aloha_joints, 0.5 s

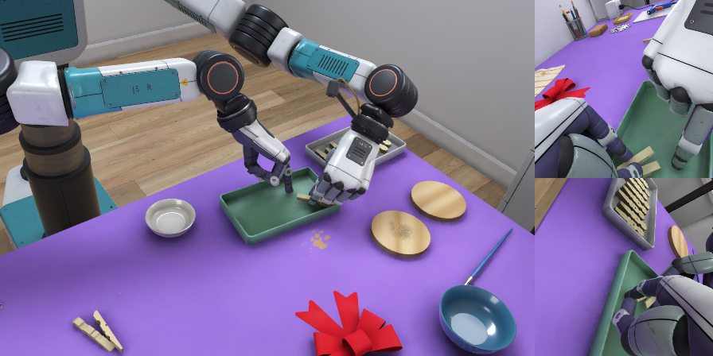R joints 89 -2 -86 73 57 -67 8, 594 184 784, 21 -30 -93, 45 88 -18, 0, tips 33 78 94, 28 111 115, 5 29 74, -8 26 69, -19 28 64. L joints 71 32 -32 45 85 -90 -47, 659 265 782, -27 -21 -94, -59 81 -2, 0, tips 20 -42 121, 18 -60 122, 7 -32 70, -8 -29 64, -17 -31 57. Torso joints 253. Camera 1066 -221 1357, -56 51 -66, 61 79 9
[1.243, 0.554, -0.559, 0.791, 1.481, -1.577, -0.813, 0.00, 0.020, -0.042, 0.121, 0.018, -0.060, 0.122, 0.007, -0.032, 0.070, -0.008, -0.029, 0.064, -0.017, -0.031, 0.057, 1.558, -0.037, -1.510, 1.266, 1.000, -1.172, 0.141, 0.00, 0.033, 0.078, 0.094, 0.028, 0.111, 0.115, 0.005, 0.029, 0.074, -0.008, 0.026, 0.069, -0.019, 0.028, 0.064, 0.253]

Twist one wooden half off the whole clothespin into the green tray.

[1.231, 0.562, -0.556, 0.817, 1.483, -1.576, -0.799, 0.00, 0.017, -0.067, 0.107, 0.021, -0.033, 0.111, 0.007, -0.032, 0.071, -0.008, -0.028, 0.063, -0.016, -0.031, 0.057, 1.573, -0.065, -1.494, 1.228, 1.030, -1.229, 0.160, 0.00, 0.032, 0.078, 0.094, 0.032, 0.095, 0.120, 0.005, 0.028, 0.075, -0.009, 0.026, 0.069, -0.018, 0.028, 0.065, 0.253]
